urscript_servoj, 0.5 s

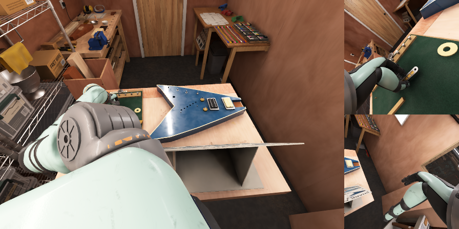R joints 147 41 -86 88 -103 109 -138, 339 38 574, 0 0 -100, 100 0 0, 81, tips 13 -10 103, 18 89 104, 3 90 105. L joints -45 33 49 96 62 -62 33, 41 707 25, 0 -1 -100, -49 -87 1, 10, tips 13 -28 104, 19 -51 106, 5 -50 105. Torso joints 435. Base. Head 60 49. Camera 29 71 605, 33 57 -75, 87 -50 0
servoj([2.5631, 0.7228, -1.4978, 1.5370, -1.7916, 1.8966, -2.4008]) # right
rq_move(0) # right
set_thumb([0.013, -0.010, 0.103]) # right
set_index([0.018, 0.089, 0.104]) # right
set_middle([0.003, 0.090, 0.105]) # right
servoj([-0.7841, 0.5768, 0.8610, 1.6693, 1.0799, -1.0771, 0.5734]) # left
rq_move(224) # left
set_thumb([0.013, -0.028, 0.104]) # left
set_index([0.019, -0.051, 0.106]) # left
set_middle([0.005, -0.050, 0.105]) # left
set_torso([0.435])
set_base([0.000, 0.000, 0.0000])
set_head([1.0519, 0.8505])

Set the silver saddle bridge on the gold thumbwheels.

servoj([2.5604, 0.7241, -1.4971, 1.5417, -1.7923, 1.8940, -2.3966]) # right
servoj([-0.8626, 0.6494, 0.9336, 1.8096, 1.2112, -1.2146, 0.6615]) # left
rq_move(255) # left
set_thumb([0.015, -0.045, 0.098]) # left
set_index([0.018, -0.042, 0.103]) # left
set_middle([0.005, -0.043, 0.101]) # left
set_torso([0.436])
set_base([0.000, 0.000, -0.0001])
set_head([1.0494, 0.8487])
